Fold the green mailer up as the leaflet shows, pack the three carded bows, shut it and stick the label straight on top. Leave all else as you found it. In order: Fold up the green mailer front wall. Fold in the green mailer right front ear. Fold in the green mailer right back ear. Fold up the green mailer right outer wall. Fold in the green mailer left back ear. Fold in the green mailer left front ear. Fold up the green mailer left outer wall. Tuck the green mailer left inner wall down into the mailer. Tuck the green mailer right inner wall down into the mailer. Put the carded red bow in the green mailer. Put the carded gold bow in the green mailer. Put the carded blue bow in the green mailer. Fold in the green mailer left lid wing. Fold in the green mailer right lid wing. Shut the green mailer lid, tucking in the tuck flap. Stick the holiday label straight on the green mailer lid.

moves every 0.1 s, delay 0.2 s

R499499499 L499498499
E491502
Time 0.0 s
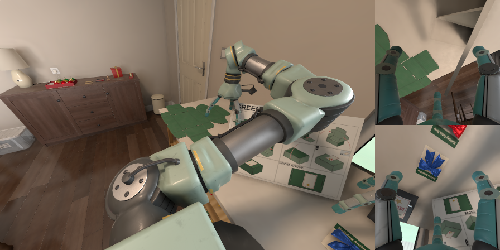C535 R611587284500600500457500590142t500418647i571541647m429541647e606530214 L540574377500600500543500410142t500582647i571459647m429459647e560529311 E565535

E470508
E438516
L500499498 E403525
E374533
E356538
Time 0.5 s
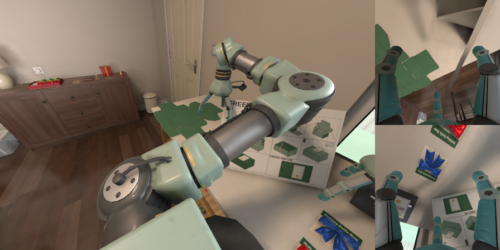C536 R605586295500600500448500586142t500418647i571541647m429541647e607529224 L526573380500600500551500414142t500582647i571459647m429459647e552528317 E559536

E350539
E357537
E376532
E406524
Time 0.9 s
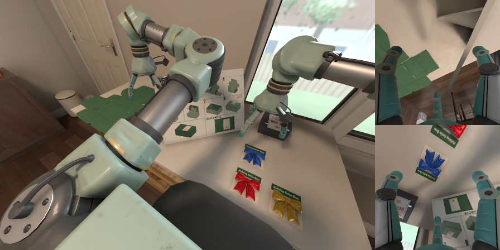C544 R555583342500600500411500546142t500418647i571541647m429541647e594526283 L443570374500600500589500454142t500582647i571459647m429459647e498526333 E528544

E442515
hold
hold
hold
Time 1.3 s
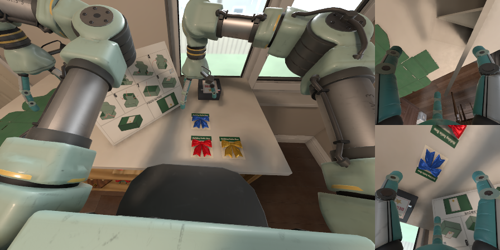C551 R501581357500600500400500502142t500418647i571541647m429541647e562524321 L387568337500600500600500497142t500582647i571459647m429459647e454524324 E502551

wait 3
R501498499
R501493499e499497501 L501493499e499496500
R501485499e499489501 L501485499e499488500
R501476499e499480501 L500475498e499479500
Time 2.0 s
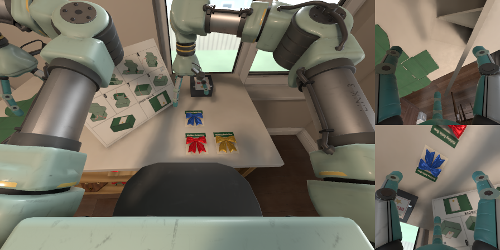C552 R496581357500600500400500499142t500418647i571541647m429541647e558524324 L383568332500600500600500501142t500582647i571459647m429459647e451524322 E500552

R501471498e499475501 L500471498e499474500
R501472498e499475501 L501472498e500474501
R501478498e499482501 L501478499e500480501
R501488499e499491501
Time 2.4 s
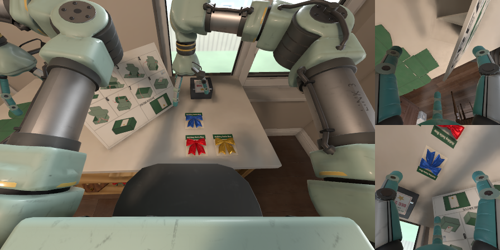C552 R496580357500600500400500499142t500418647i571541647m429541647e558524323 L383568332500600500600500501142t500582647i571459647m429459647e451523322 E500552

hold
L501498499
hold
hold
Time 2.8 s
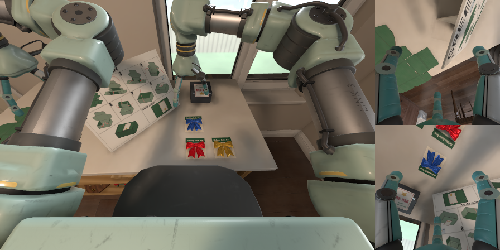C552 R496581357500600500400500499142t500418647i571541647m429541647e558524324 L383568332500600500600500501142t500582647i571459647m429459647e451524322 E500552

L498488489
L495479480
L492473470
L490475466
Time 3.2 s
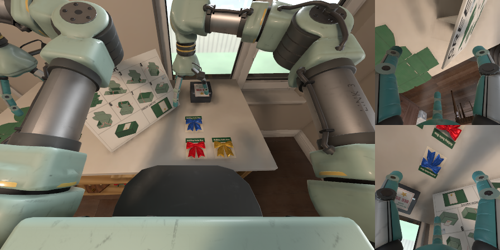C552 R496581357500600500400500499142t500418647i571541647m429541647e558524324 L383568332500600499600500501142t500582647i571459647m429459647e451523322 E500552

L490479464
L491483467
L494488477
L497493487
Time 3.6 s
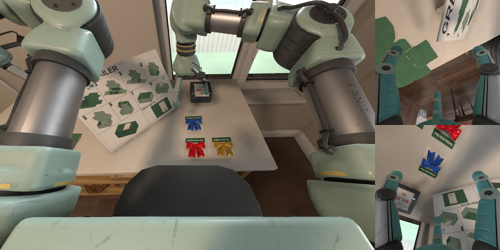C552 R496581357500600500400500499142t500418647i571541647m429541647e558524324 L380560322500600500600500501142t500582647i571459647m429459647e447518320 E500552

hold
hold
hold
hold
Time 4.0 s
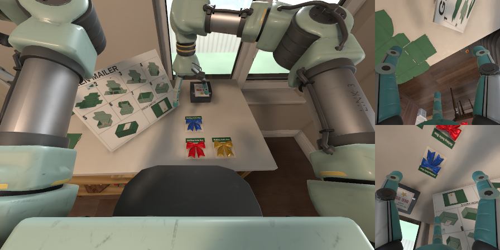C552 R496581357500600500400500499142t500418647i571541647m429541647e558524324 L378558317500600500600500501142t500582647i571459647m429459647e445517320 E500552

hold
L502498498
L502497497
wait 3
L501498499
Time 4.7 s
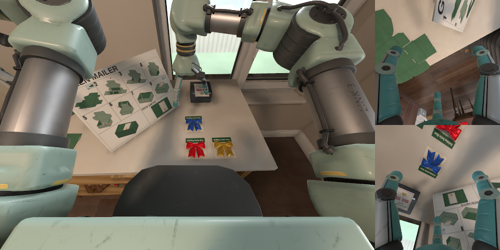C552 R496581357500600500400500499142t500418647i571541647m429541647e558524324 L378557316500600500600500501142t500582647i571459647m429459647e446517320 E500552

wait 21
R500499498500500501500
R498498497500500503500
R496498496500500505500
R494498495499501507500
R492498494499501509500
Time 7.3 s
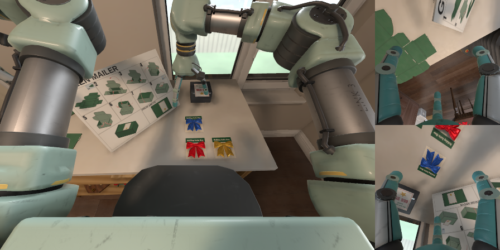C552 R495581357499600500400499499142t500418647i571541647m429541647e559524324 L378557316500600500600500501142t500582647i571459647m429459647e446516320 E500552

R490497493499501512500e510508502
R488495493499501514500e513508501
R486493491499501516500e515509501
R484491491499502518500e516511501
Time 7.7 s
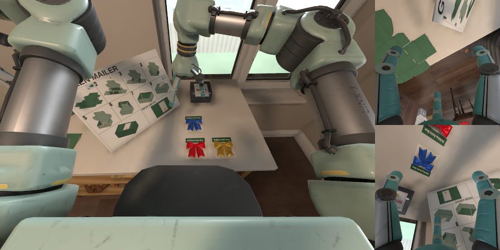C552 R492581355489599499401489500142t500418647i571541647m429541647e561526324 L378557316500600500600500501142t500582647i571459647m429459647e446516320 E500552

R483488491499502519500e519512500
R483485491499502521500e520514500
R483481493500503523500e523514499
R484479496501505524500
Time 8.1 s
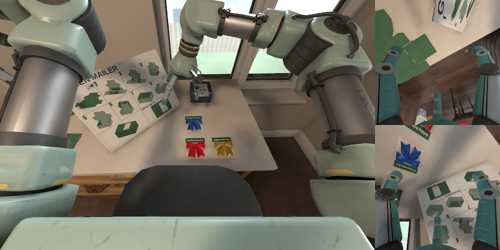C552 R486578353470595498405470502142t500418647i571541647m429541647e567528324 L378557316500600500600500501142t500582647i571459647m429459647e446516320 E500552

R486477501503507524500
R489475508506510524500
R493476516508514522500
R498478523510516520500
